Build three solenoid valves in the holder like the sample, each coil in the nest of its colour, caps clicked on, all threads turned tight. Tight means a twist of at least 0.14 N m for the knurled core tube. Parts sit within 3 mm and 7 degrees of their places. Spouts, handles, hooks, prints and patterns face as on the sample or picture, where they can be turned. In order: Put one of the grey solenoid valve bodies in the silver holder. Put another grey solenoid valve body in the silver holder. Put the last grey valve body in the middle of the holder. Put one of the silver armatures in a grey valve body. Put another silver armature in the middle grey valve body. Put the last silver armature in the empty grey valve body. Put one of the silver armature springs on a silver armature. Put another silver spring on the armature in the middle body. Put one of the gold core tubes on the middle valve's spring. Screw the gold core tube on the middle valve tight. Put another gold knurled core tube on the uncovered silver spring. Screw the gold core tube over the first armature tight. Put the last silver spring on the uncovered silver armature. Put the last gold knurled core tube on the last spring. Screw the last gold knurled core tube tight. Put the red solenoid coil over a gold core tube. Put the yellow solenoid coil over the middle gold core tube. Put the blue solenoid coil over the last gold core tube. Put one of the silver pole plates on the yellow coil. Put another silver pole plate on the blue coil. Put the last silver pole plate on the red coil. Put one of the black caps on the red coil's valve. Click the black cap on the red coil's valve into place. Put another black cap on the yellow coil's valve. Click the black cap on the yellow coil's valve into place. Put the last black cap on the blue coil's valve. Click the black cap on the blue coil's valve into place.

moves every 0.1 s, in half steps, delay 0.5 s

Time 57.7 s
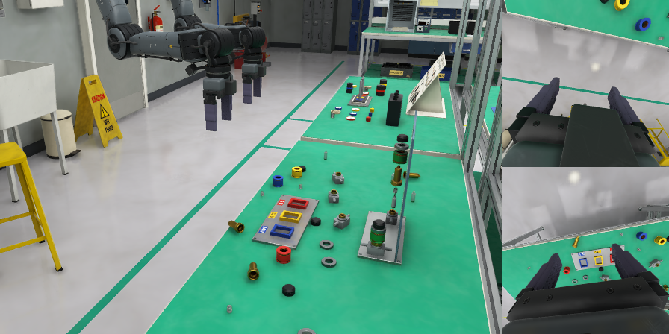C524 R478602551500600500534500594094e406554606 L502612659500600500465500406094e439557724

hold
B501500503
B502500509
B504500519
B506500529
B508501538
B510501546
B511501554
B513501560
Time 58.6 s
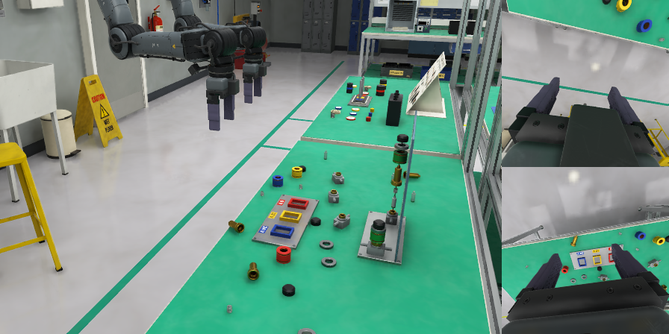C524 R481602552500600500533500595094e407554606 L503612661500600500467500405094e439557724

B514501566
B515501571
B516502575
B517502578
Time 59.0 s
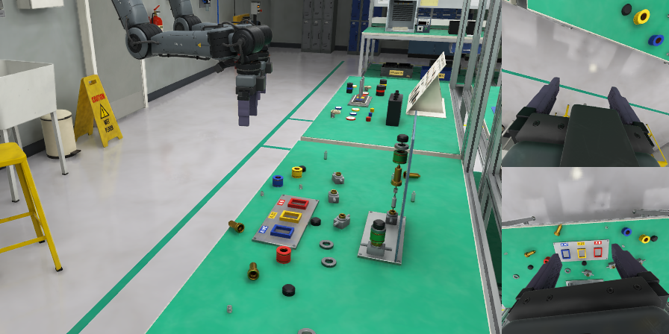C524 R501602564500600500521500598094e420554608 L509612674500600500479500402094e438557729

B517502579
B517502579
B516502579
B516501577
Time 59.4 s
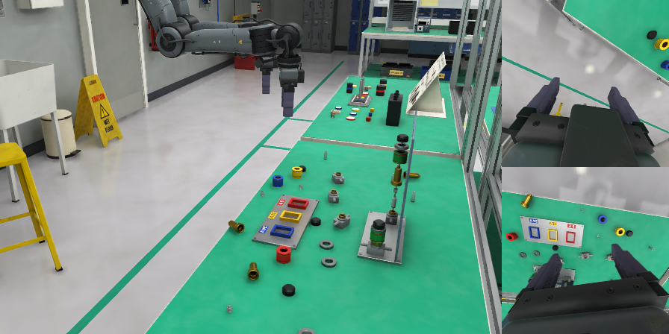C524 R530602588500600500500500600094e441554614 L516612698500600500500500400094e435557736

B515501574
B515502570
B514502564
B512501557
